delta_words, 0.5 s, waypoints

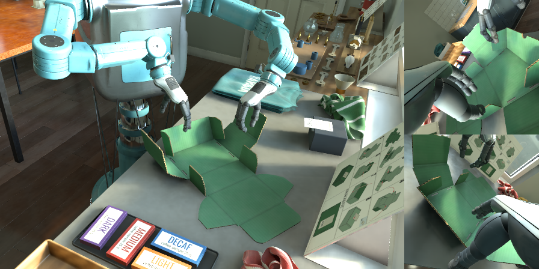R -41 577 952, -4 100 3, 73 5 -68, 96, tips 15 -12 123, 21 106 124, 4 107 126. L 183 557 908, 0 99 -13, 73 9 67, 31, tips 15 -23 124, 21 -69 125, 4 -70 125. Base. Camera 688, 4 55 83, 100 -8 0

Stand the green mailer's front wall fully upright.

R right 0 tipaway 0t500500500i500499500m500500500 L right 13 down 36 near 39 tipaway 1 cw 1 tipright 5 close 1t500499500i500499500m500501500 B500500500
